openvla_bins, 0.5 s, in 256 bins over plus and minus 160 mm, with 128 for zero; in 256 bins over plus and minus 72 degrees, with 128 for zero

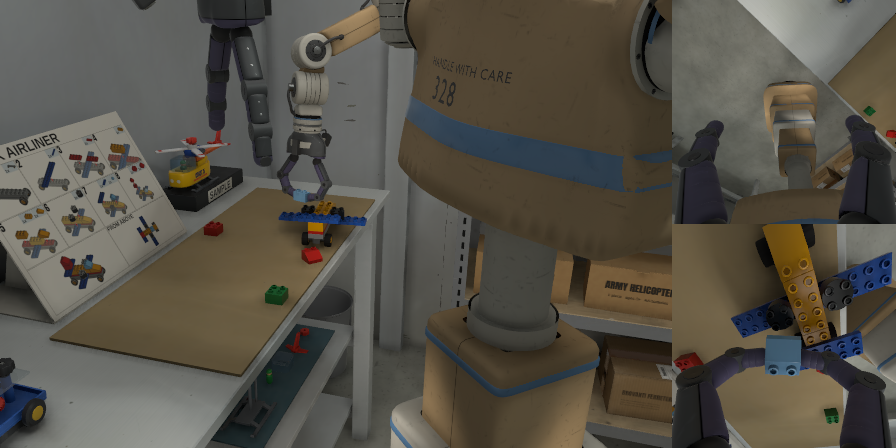R -70 -50 1321, -7 96 28, 83 21 -52, 26, tips 0 -22 129, 0 20 130. L -92 -86 579, 0 93 36, -42 -33 85, 126, tips 0 75 146, 0 -74 147. Base. Camera 1326, 0 -93 -36

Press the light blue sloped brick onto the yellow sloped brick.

160 124 162 128 94 114 22 128 128 128 128 128 128 128 128 128 128 128 128 255 128 128 128 128 128 128 128 128 128
